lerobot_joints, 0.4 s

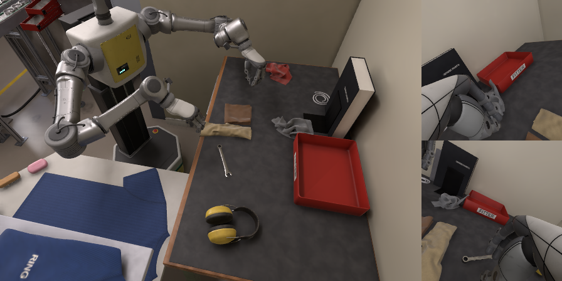R joints 63 60 -58 129 40 -74 79, 638 -126 1074, 18 17 -97, 97 13 21, 26, tips 15 30 134, 25 72 135, 6 72 135, -11 72 131. L joints 65 53 -43 108 53 -81 63, 731 186 1125, 10 -17 -98, -99 1 -11, 0, tips 18 -46 134, 26 -56 136, 7 -55 135, -11 -56 132. Torso joints 718. Base. Camera 1074 -649 1820, -35 51 -78, 83 56 -1
{"right_j1.pos": 63.4, "right_j2.pos": 59.6, "right_j3.pos": -57.8, "right_j4.pos": 129.0, "right_j5.pos": 40.3, "right_j6.pos": -74.1, "right_j7.pos": 79.1, "right_grip.pos": 25, "right_thumb_x.pos": 15.1, "right_thumb_y.pos": 29.5, "right_thumb_z.pos": 134.0, "right_index_x.pos": 24.8, "right_index_y.pos": 71.8, "right_index_z.pos": 134.9, "right_middle_x.pos": 6.5, "right_middle_y.pos": 71.8, "right_middle_z.pos": 135.2, "right_ring_x.pos": -11.3, "right_ring_y.pos": 72.1, "right_ring_z.pos": 131.2, "left_j1.pos": 64.7, "left_j2.pos": 53.3, "left_j3.pos": -42.9, "left_j4.pos": 108.1, "left_j5.pos": 53.0, "left_j6.pos": -80.7, "left_j7.pos": 62.7, "left_grip.pos": 0, "left_thumb_x.pos": 17.8, "left_thumb_y.pos": -45.8, "left_thumb_z.pos": 133.8, "left_index_x.pos": 25.9, "left_index_y.pos": -56.4, "left_index_z.pos": 135.6, "left_middle_x.pos": 6.9, "left_middle_y.pos": -54.8, "left_middle_z.pos": 134.8, "left_ring_x.pos": -11.2, "left_ring_y.pos": -55.6, "left_ring_z.pos": 131.7, "t1.pos": 717.7, "forward.pos": 0.0, "left.pos": 0.0, "turn_left.pos": 0.0}

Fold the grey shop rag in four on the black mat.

{"right_j1.pos": 63.4, "right_j2.pos": 59.4, "right_j3.pos": -57.9, "right_j4.pos": 128.5, "right_j5.pos": 40.4, "right_j6.pos": -73.9, "right_j7.pos": 78.9, "right_grip.pos": 25, "right_thumb_x.pos": 15.5, "right_thumb_y.pos": 29.3, "right_thumb_z.pos": 134.1, "right_index_x.pos": 24.7, "right_index_y.pos": 71.8, "right_index_z.pos": 134.9, "right_middle_x.pos": 6.6, "right_middle_y.pos": 71.1, "right_middle_z.pos": 135.5, "right_ring_x.pos": -11.3, "right_ring_y.pos": 72.1, "right_ring_z.pos": 131.2, "left_j1.pos": 64.7, "left_j2.pos": 53.1, "left_j3.pos": -43.0, "left_j4.pos": 107.4, "left_j5.pos": 53.0, "left_j6.pos": -80.4, "left_j7.pos": 62.4, "left_grip.pos": 0, "left_thumb_x.pos": 18.1, "left_thumb_y.pos": -48.6, "left_thumb_z.pos": 132.9, "left_index_x.pos": 25.4, "left_index_y.pos": -54.2, "left_index_z.pos": 134.8, "left_middle_x.pos": 6.9, "left_middle_y.pos": -54.6, "left_middle_z.pos": 134.7, "left_ring_x.pos": -11.2, "left_ring_y.pos": -55.7, "left_ring_z.pos": 131.7, "t1.pos": 717.8, "forward.pos": 52.9, "left.pos": -18.1, "turn_left.pos": 6.1}
